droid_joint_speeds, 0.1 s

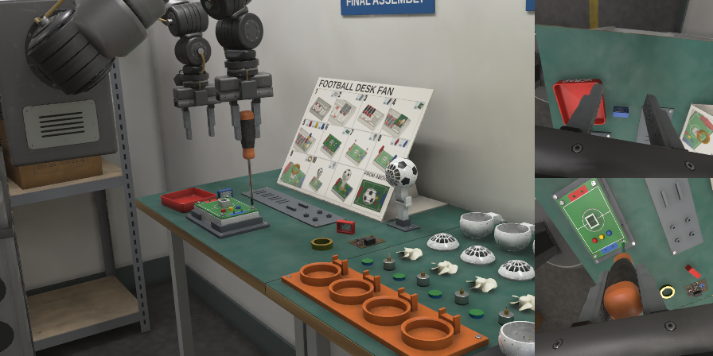R joints 126 0 -121 116 -48 20 -61, 420 -31 205, 1 1 -100, 100 -9 1, 29. L joints 114 47 -119 131 -71 5 80, 411 310 152, 0 0 -100, 100 0 0, 48. Torso joints 726. Base. Camera -32 -1339 469, 34 91 -25, 93 -37 -6

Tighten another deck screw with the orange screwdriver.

[0.08, -0.03, -0.14, -0.02, 0.20, 0.06, -2.19, 0.81, 0.00, -0.01, 0.00, 0.00, 0.00, 0.01, 0.00, 0.56, -0.002, 0.000, 0.000, 0.00]
